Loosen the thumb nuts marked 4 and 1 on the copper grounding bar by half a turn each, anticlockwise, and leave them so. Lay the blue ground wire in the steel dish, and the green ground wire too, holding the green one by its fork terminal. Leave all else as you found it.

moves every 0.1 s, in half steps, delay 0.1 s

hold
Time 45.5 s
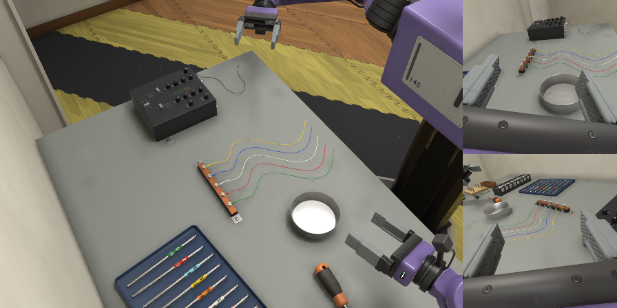C552 R509704504479507403402501522094e604705570 L558704358431507572569535564094e672666327

R500494500 L500494500
R500484500e500484500 L500484500e500484500
R500474500e500472500 L500474500e500472500
R500472500e500468500 L500472500e498468500
hold
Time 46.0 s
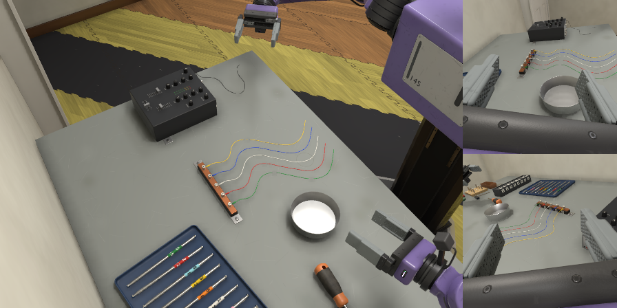C552 R509702504479507403402501522094e604703570 L558701358431507572569535564094e673664327

hold
hold
hold
hold
B501500502
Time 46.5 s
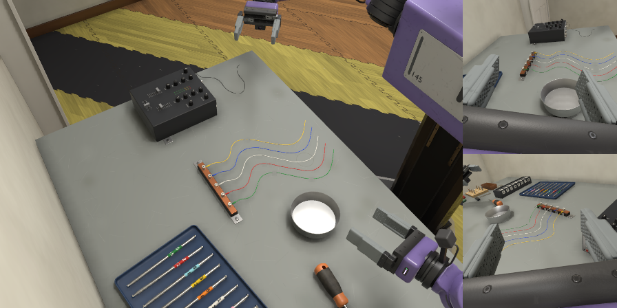C552 R509700504479507403402502522094e604701570 L558699358431507572569535564094e672661327

B510500512
B523501530
R495502493 L497504495 B536502547
R492502488 L496506491 B542502554
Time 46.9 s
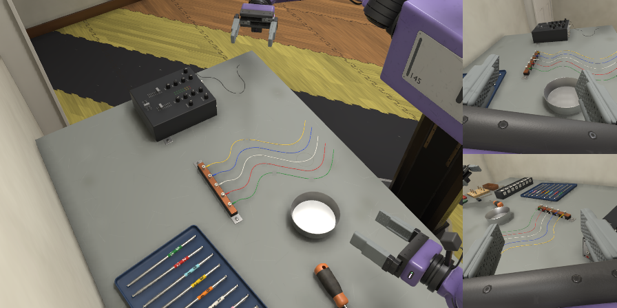C552 R504699498482506402402501518094e596701567 L559698353428507569566535566094e674661325

B541502551
B531501540
B517500522
R506498509 L505494507
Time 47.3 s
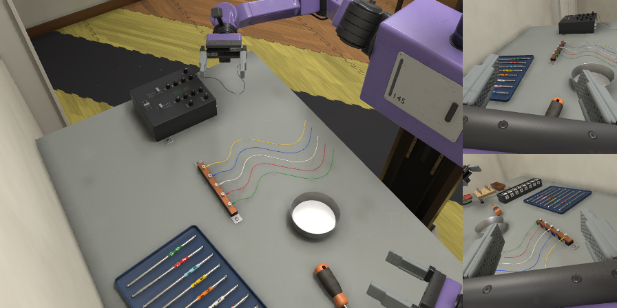C552 R486700465497507400400502503094e567701549 L561700331419507558556534575094e680661322

R504498511
L499498504
hold
hold
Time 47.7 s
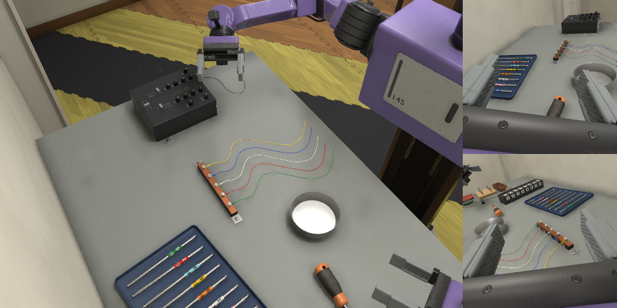C552 R485700465498507400400501502094e565701548 L562699331418507557555535576094e680661322

hold
hold
hold
hold
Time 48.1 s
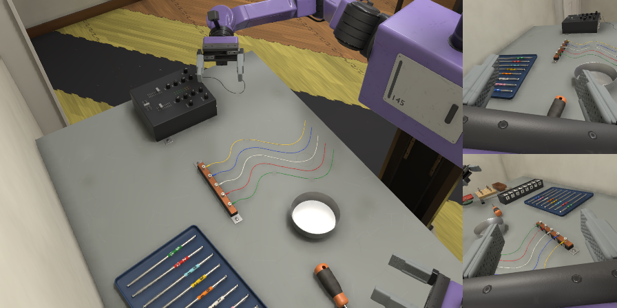C552 R485700464498507400400501502094e565701548 L562699330418507557555535576094e680661322

R498506489505500497500
R498514475512500492492
R497528453523502484500
R495542430535504476485
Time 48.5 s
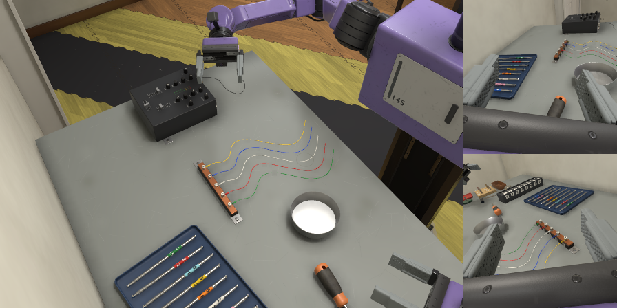C552 R485701463498510400400503502092e564700548 L562699330418507557555535576094e680661322

R490558409547508468500
R489570396558514462488
R486578392569520458500
R485578394577528455487
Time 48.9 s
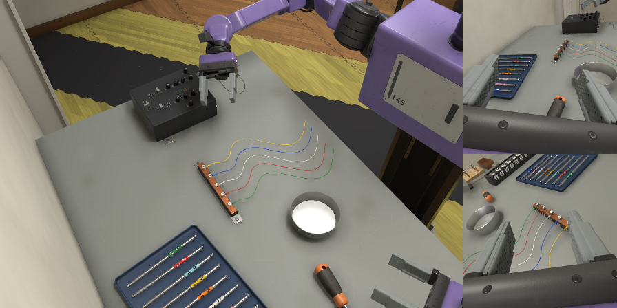C552 R483710449498535406402520509065e553690549 L562699330418507557555535576094e680661322

R484574397586536455500
R485564404592544456487
R483548417595554461500
R480528431595560469490
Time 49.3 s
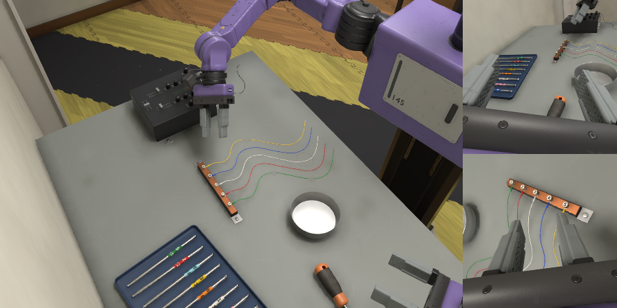C552 R481723431500575434415534539039e527676537 L562699330418507557555535576094e680661322

R481506448589558480500
R485488459579552488497
R491480472560540495500
R495480483541528499500
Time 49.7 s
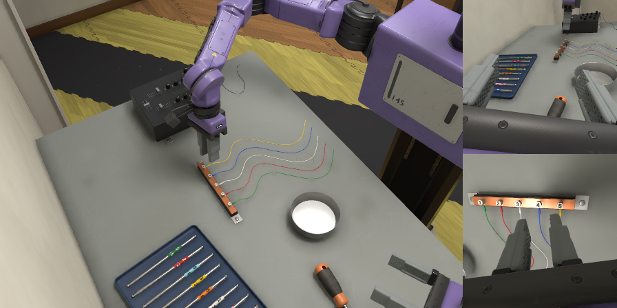C552 R478726420500598481439515578026e506669510 L562699330418507557555535576094e680661322

R497486493522516500500
hold
hold
hold
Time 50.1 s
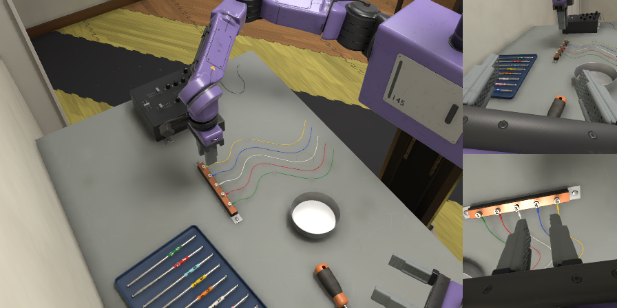C552 R477724418500600500450500586026e502665498 L562699330418507557555535576094e680661322

hold
R500512498
R501526496
R501550494
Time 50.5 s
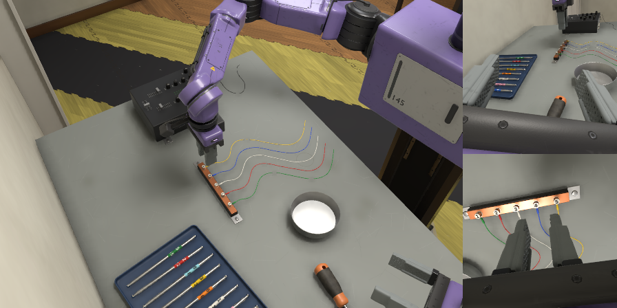C552 R477725418500600500450500586026e502665498 L562699330418507557555535576094e680661322

R501566492
R501570492
R501566494
R500552498
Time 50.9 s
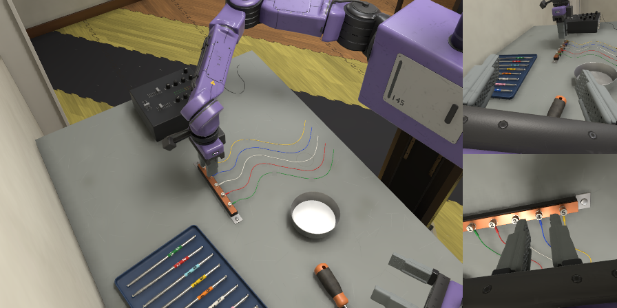C552 R477736417500600500450500586026e501668496 L562699330418507557555535576094e680661322

R500540498
R500522500
R500510500
hold
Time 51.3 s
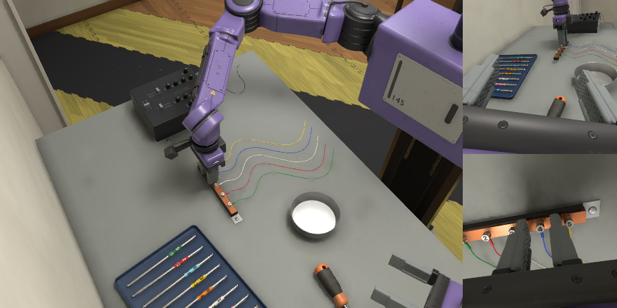C552 R477742416500600500450500586026e501670495 L562699330418507557555535576094e680661322

hold
R500500500500498500474
hold
hold
hold
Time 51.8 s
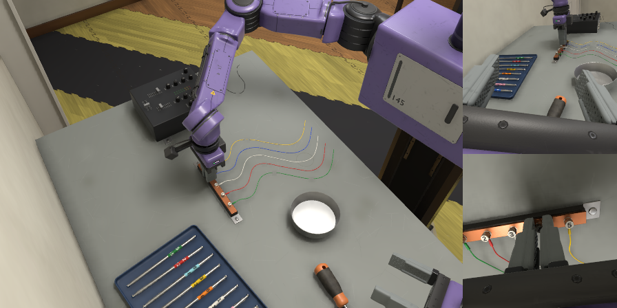C552 R477742416500600500449500586009e501671495 L562699330418507557555535576094e680661322

R500500500500496500500
R500500500500478500500
R500500500500454500500
R500500500500424500500e500498500
R500500500500400500500
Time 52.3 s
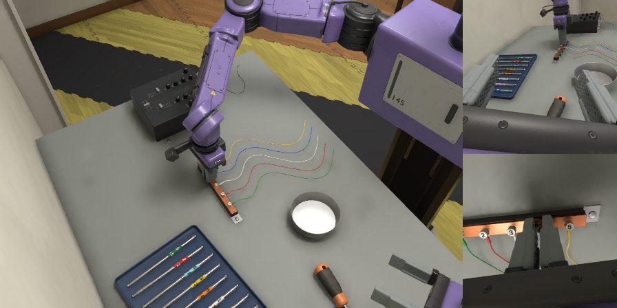C552 R477742416500600500439500579009e501670495 L562699330418507557555535576094e680661322

R500500500500382500500
R500500500500372500500
R500500500500368500500
R500500500500366500500
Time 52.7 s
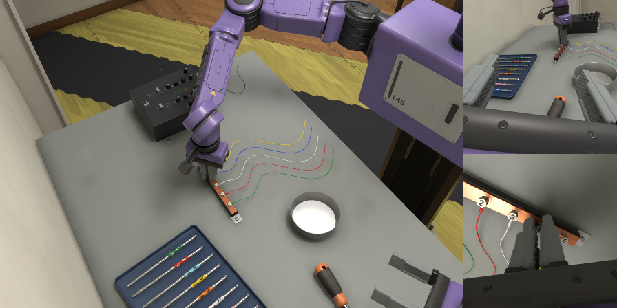C552 R477742416500600500403500525009e501669495 L562699330418507557555535576094e680661322

R498500500500364500500e500494498
R498500500500364500500
R498500500500364500500
R498500500500366500500
